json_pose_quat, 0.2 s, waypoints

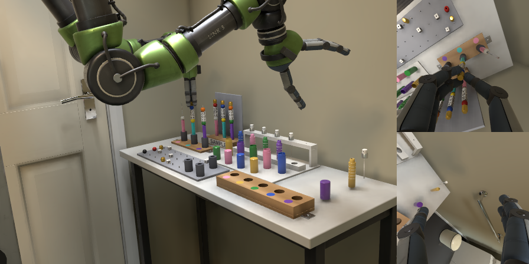R 578 -348 300, 78 -24 -58, 47 -39 79, 126, tips 0 -75 146, 12 74 147, -12 74 147. L 655 294 168, -1 -1 -100, 57 82 -2, 0, tips 0 9 145, 12 -10 147, -12 -6 145. Base. Camera -174 -952 416, 55 80 -24, 81 -58 -7
{"right": {"position": [0.578, -0.348, 0.300], "rotation": [0.334, 0.771, 0.440, 0.317], "gripper": 0.126, "thumb": [0.000, -0.075, 0.146], "index": [0.012, 0.074, 0.147], "middle": [-0.012, 0.074, 0.147]}, "left": {"position": [0.655, 0.294, 0.168], "rotation": [0.002, -0.301, -0.954, 0.008], "gripper": 0.000, "thumb": [0.000, 0.009, 0.145], "index": [0.012, -0.010, 0.147], "middle": [-0.012, -0.006, 0.145]}, "base": [0.000, 0.000, 0.000]}

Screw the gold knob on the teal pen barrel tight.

{"left": {"position": [0.656, 0.294, 0.168], "rotation": [-0.002, -0.563, -0.827, 0.002], "thumb": [0.000, 0.003, 0.142], "index": [0.012, -0.003, 0.144], "middle": [-0.012, -0.001, 0.144]}}
